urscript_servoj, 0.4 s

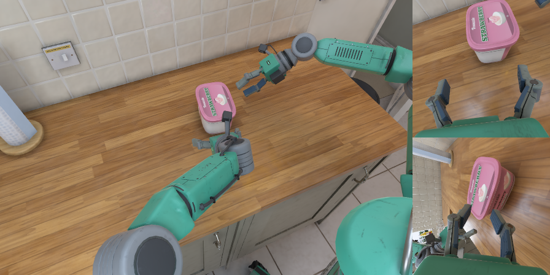R joints 129 58 50 89 -26 -47 29, 605 -323 138, 38 73 -58, -24 -52 -82, 41. L joints 123 -5 64 92 -111 -47 89, 555 -152 84, 67 -35 -65, -45 -89 2, 116. Torso joints 225. Base. Camera 204 216 792, 42 -40 -81, -68 -73 0
servoj([2.2540, 1.0078, 0.8713, 1.5571, -0.4455, -0.8197, 0.5117]) # right
rq_move(166) # right
servoj([2.1491, -0.0789, 1.1237, 1.6074, -1.9453, -0.8124, 1.5507]) # left
rq_move(0) # left
set_torso([0.225])
set_base([0.000, 0.000, 0.0000])

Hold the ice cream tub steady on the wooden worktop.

servoj([2.1540, 1.0515, 0.9222, 1.5267, -0.3696, -0.7647, 0.4199]) # right
servoj([2.0949, -0.1713, 1.1004, 1.5477, -2.1392, -0.7927, 1.6720]) # left
set_torso([0.223])
set_base([0.000, 0.000, -0.0002])
